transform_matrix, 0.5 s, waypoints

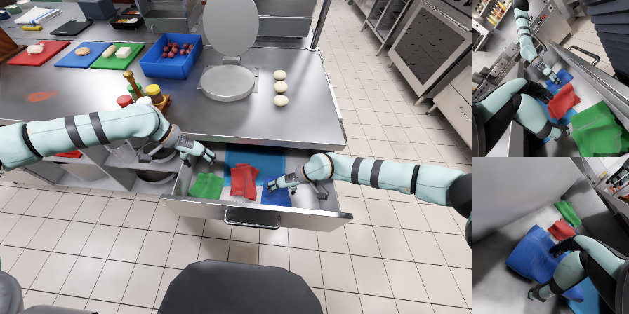R 452 -126 686, 0 -2 -100, 1 100 -2, 72, tips 12 -2 104, 17 83 105, 3 82 105. L 445 158 851, -1 -4 -100, -8 100 -4, 54, tips 13 -6 104, 18 -73 105, 3 -73 105. Base. Head 6 46. Camera 155 8 1325, 57 7 -82, 10 -100 -2
right matrix: -1.000 0.013 -0.002 0.452 0.013 1.000 -0.021 -0.126 0.002 -0.021 -1.000 0.686; gripper: 0.072; thumb: 0.012 -0.002 0.104; index: 0.017 0.083 0.105; middle: 0.003 0.082 0.105
left matrix: -0.997 -0.075 -0.007 0.445 -0.075 0.996 -0.044 0.158 0.010 -0.043 -0.999 0.851; gripper: 0.054; thumb: 0.013 -0.006 0.104; index: 0.018 -0.073 0.105; middle: 0.003 -0.073 0.105
base: 0.000 0.000 0.000
head: 0.098 0.799

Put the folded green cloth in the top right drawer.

right matrix: -1.000 0.013 -0.004 0.452 0.013 1.000 -0.026 -0.127 0.003 -0.026 -1.000 0.682; gripper: 0.081; thumb: 0.012 -0.006 0.104; index: 0.018 0.086 0.105; middle: 0.004 0.094 0.104
left matrix: -0.997 -0.075 -0.007 0.446 -0.075 0.996 -0.044 0.158 0.010 -0.043 -0.999 0.851; thumb: 0.012 -0.006 0.104
base: 0.000 0.000 0.001
head: 0.100 0.799
